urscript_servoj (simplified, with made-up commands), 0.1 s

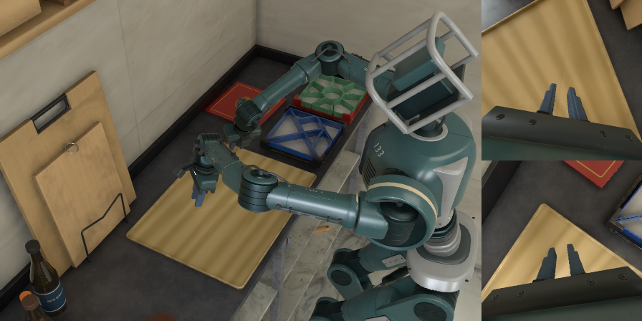R joints 97 23 -115 80 -104 74 112, 585 -171 74, 30 -28 -91, -76 -65 -5, 22. L joints 95 11 -113 62 93 -71 92, 607 94 71, 19 11 -98, 64 -76 4, 23. Torso joints 320. Base. Camera 50 1178 1301, 27 -70 -66, -93 -36 0
right: servoj([1.7006, 0.3944, -2.0036, 1.4045, -1.8129, 1.2995, 1.9546])
right: rq_move(204)
left: servoj([1.6621, 0.1970, -1.9714, 1.0800, 1.6154, -1.2386, 1.6000])
left: rq_move(203)
set_torso([0.320])
set_base([0.000, 0.000, 0.0000])

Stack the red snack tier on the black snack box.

left: servoj([1.6625, 0.1979, -1.9719, 1.0817, 1.6144, -1.2379, 1.6013])
set_base([-0.011, -0.018, -0.1102])
